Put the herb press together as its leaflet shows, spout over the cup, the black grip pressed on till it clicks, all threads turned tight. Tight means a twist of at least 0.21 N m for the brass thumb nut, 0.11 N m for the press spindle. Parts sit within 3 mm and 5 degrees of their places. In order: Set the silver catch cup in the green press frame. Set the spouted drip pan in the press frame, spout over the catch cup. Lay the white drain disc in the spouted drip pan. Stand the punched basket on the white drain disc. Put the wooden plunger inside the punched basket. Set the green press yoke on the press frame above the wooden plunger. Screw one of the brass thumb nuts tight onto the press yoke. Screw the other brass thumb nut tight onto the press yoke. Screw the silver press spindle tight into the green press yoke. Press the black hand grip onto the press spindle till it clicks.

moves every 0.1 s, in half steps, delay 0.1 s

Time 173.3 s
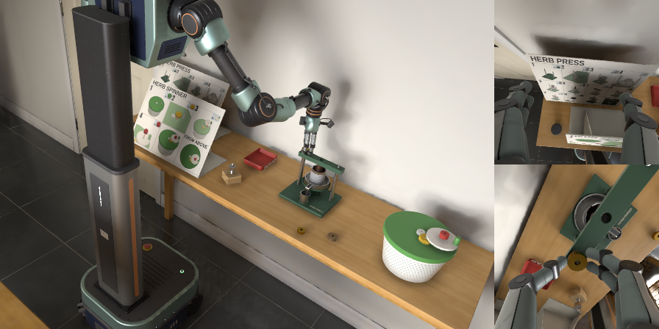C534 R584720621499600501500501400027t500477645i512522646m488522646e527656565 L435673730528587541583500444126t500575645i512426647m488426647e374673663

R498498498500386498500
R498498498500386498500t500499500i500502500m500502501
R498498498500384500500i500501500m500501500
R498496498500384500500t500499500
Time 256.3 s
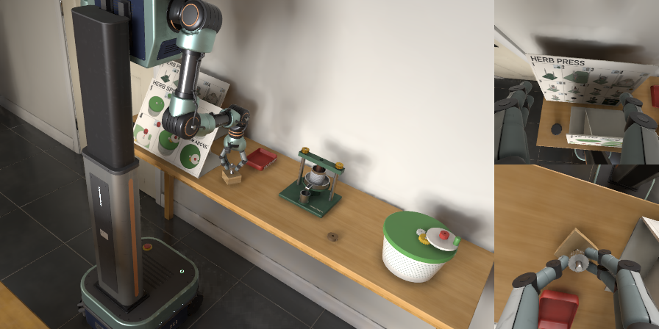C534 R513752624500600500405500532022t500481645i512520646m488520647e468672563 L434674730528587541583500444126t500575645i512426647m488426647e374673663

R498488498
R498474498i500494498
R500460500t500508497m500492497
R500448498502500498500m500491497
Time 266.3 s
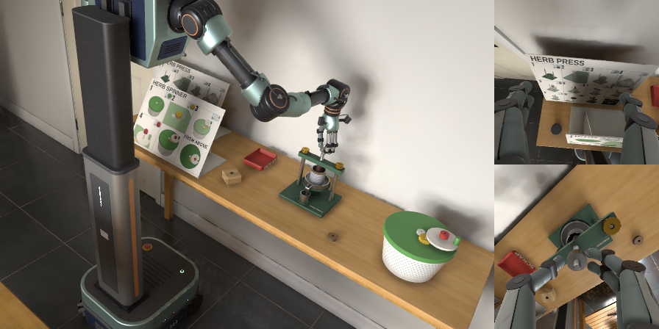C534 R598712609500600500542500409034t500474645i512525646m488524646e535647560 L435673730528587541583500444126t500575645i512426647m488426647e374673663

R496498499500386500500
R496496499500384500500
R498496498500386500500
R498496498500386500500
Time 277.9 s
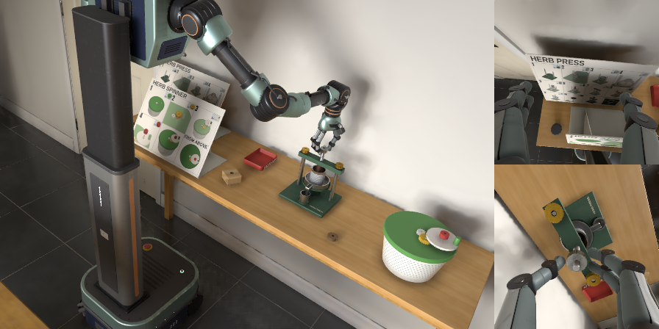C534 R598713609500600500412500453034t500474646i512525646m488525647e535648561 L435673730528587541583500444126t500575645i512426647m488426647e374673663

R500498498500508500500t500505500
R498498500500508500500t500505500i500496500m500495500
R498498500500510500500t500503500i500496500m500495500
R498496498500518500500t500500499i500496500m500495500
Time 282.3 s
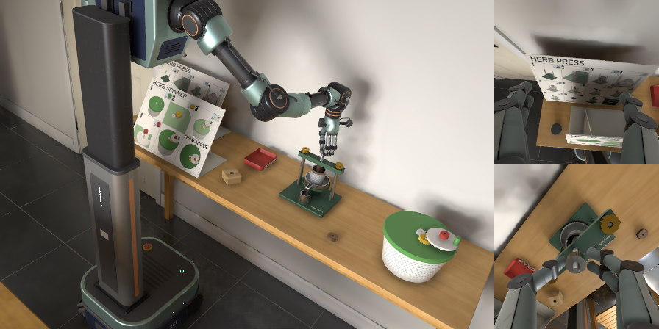C534 R599714609499600500531500405031t500475645i512523646m488523646e535648562 L435673730528587541583500444126t500575645i512426647m488426647e374673663

R496496501502384498500
R498498498502384500500i500501500m500501500
R498498498500386500500t500499500
R498498500500382500500
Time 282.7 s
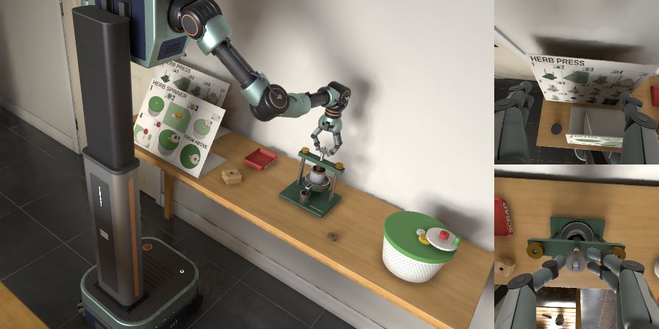C534 R598714609499600500586501449031t500475645i512523646m488524646e535648562 L435673730528587541583500444126t500575645i512426647m488426647e374673663

R498496500500382498500m500501500
R498496498500386500500i500501500
R496496499500384500500
R496498499500386500500
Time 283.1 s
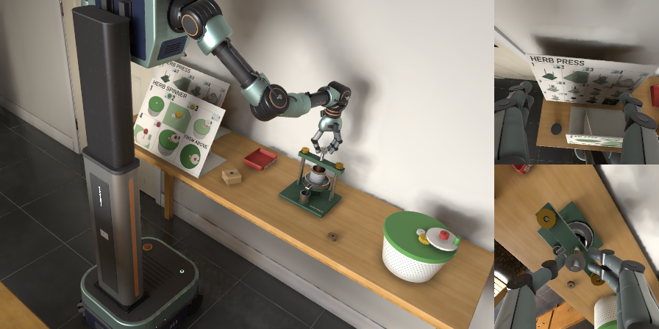C534 R599714609499600500591501542033t500474645i512524646m488525646e535648562 L435673730528587541583500444126t500575645i512426647m488426647e374673663

R498498498500386500500
R498498500500384500500
R498496500500382500500
R496498501500384500500
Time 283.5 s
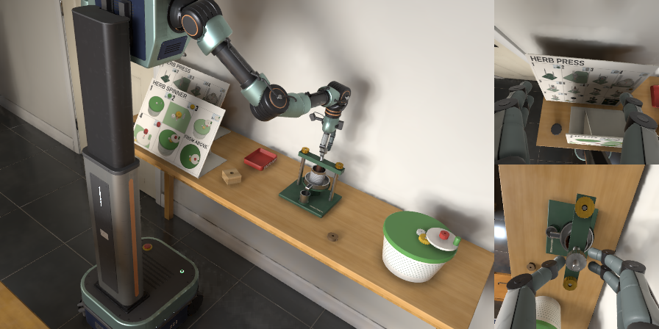C534 R599714609499600499540501592033t500474645i512525646m488525646e535648562 L435673730528587541583500444126t500575645i512426647m488426647e374673663

R498498498500386500500
R496498499502386500500
R498496498502386500500
R498496498500384498500
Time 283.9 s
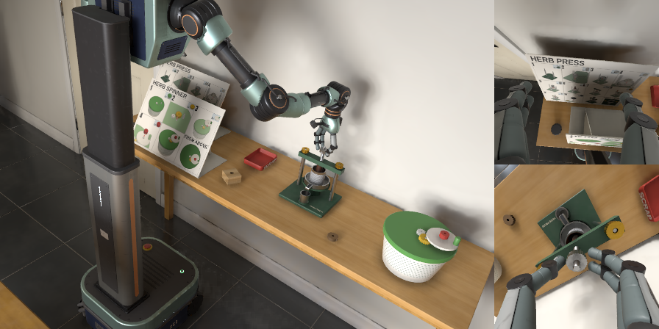C534 R598714609500600500459500591033t500474645i512525646m488525646e535648562 L435673730528587541583500444126t500575645i512426647m488426647e374673663

R498498498500386498500t500499500
R496498499500382500500
R498498498500384500500
R498496500500384500500
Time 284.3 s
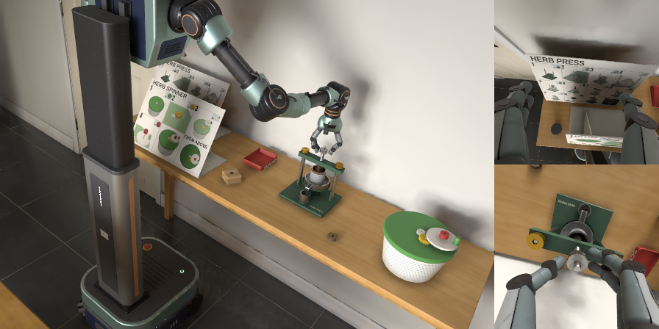C534 R598714609500600500402500520034t500474645i512525646m488525646e535648562 L435673730528587541583500444126t500575645i512426647m488426647e374673663

R498496500500386500500
R498498498500420500500
R498498498500462498500
hold
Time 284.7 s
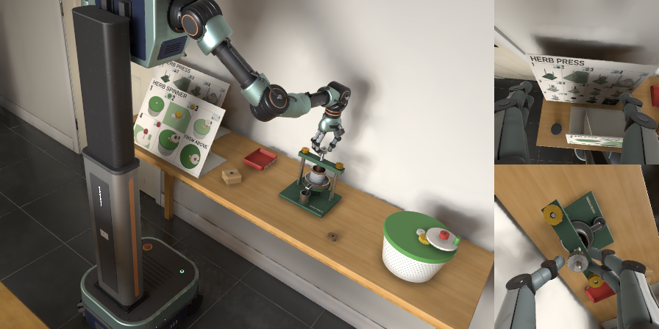C534 R599714609500600500410500456034t500474645i512525646m488525646e535648562 L435673730528587541583500444126t500575645i512426647m488426647e374673663

hold
R496498499500504500500t500501500i500499500m500499500
R496498499500508502500t500505500i500496500m500495500
R496496501500510502500
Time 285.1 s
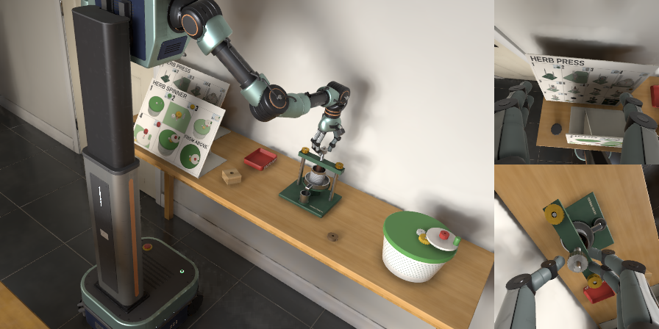C534 R598714609500600500411500455034t500474645i512525646m488525646e535648562 L435673730528587541583500444126t500575645i512426647m488426647e374673663

R496496501500510500500t500505500i500496500
R496498501500510500500t500505500i500496500m500495500
R496498499500516500500t500500501i500496500
R496498499500552500500t500499500i500496500m500495500
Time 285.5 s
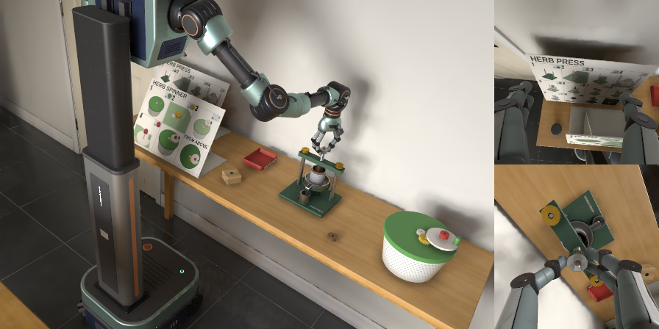C534 R598714610500600500408500462024t500479646i512520646m488520647e535648562 L435673730528587541583500444126t500575645i512426647m488426647e374673663

R496498499500590500500t500511496i500494498m500493498
R498498498500608500500t500523490i500487495m500486494
R498498500500614500500t500532484i500481492m500480491
R496496501500614500500t500530485i500481492
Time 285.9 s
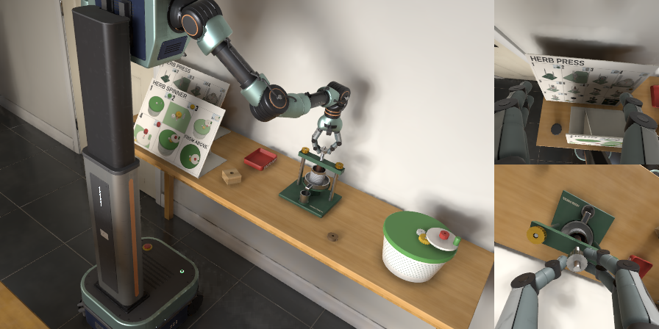C534 R598714609500600500403500524021t500480645i512518646m488517646e535648562 L435673730528587541583500444126t500575645i512426647m488426647e374673663

R496496501500616500500i500480492m500479491
R496496501500616500500t500529485
R494496501500616498500
R496496501500616498500
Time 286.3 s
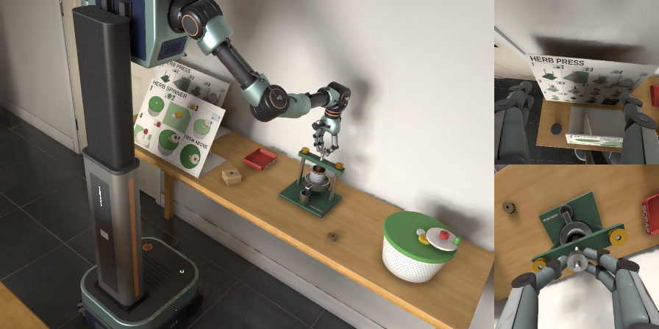C534 R598714609500600500453500588020t500481645i512518646m488517646e535648562 L435673730528587541583500444126t500575645i512426647m488426647e374673663

R496496501500616500500
R496496503500616500500
R496496503500618500500
R496496503500618500500
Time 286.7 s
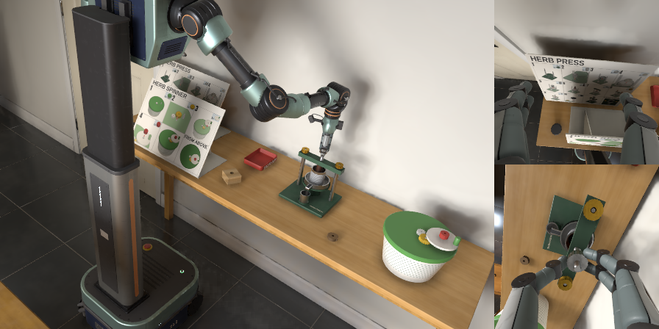C534 R598714609500600500535500594020t500480645i512518646m488517646e535648562 L435673730528587541583500444126t500575645i512426647m488426647e374673663

R498496502500622500500
R498496502500620498500
R498496502500622498500
R498496502500622500500
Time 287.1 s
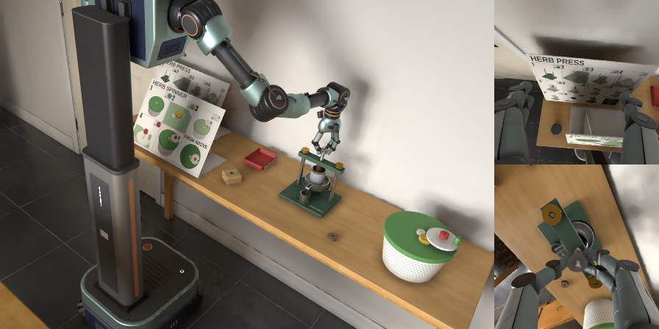C534 R598714609500600499595500532020t500481645i512518646m488517646e535648562 L435673730528587541583500444126t500575645i512426647m488426647e374673663

R500496502500620500500
R500496502500620500500
R500496502500618500500
R500496500500620500500
